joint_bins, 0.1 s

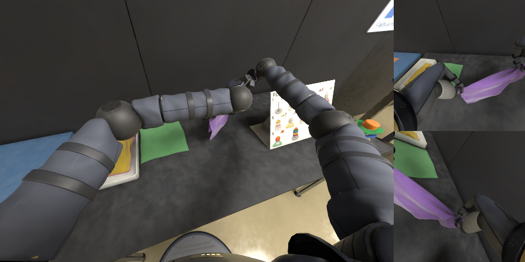R joints 79 39 -64 56 92 -66 -39, 715 -280 188, 10 -2 -100, 66 75 5, 0, tips 15 39 123, 17 53 124, 7 45 63, -10 43 56, -22 41 51. L joints 91 -12 -89 74 47 -104 135, 569 -146 210, 31 -22 -93, -67 -74 -5, 0, tips 11 -42 125, 17 -55 127, 6 -45 63, -10 -43 56, -22 -42 51. Torso joints 689. Base. Head -8 46. Camera 130 -12 582, 69 -10 -72, -14 -99 0

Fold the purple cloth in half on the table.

128 128 128 128 128 128 128 0 128 128 128 128 128 128 128 128 128 128 128 128 128 128 128 128 128 128 128 128 128 128 0 128 128 128 128 128 128 128 128 128 128 128 128 128 128 128 128 128 128 128 128 128
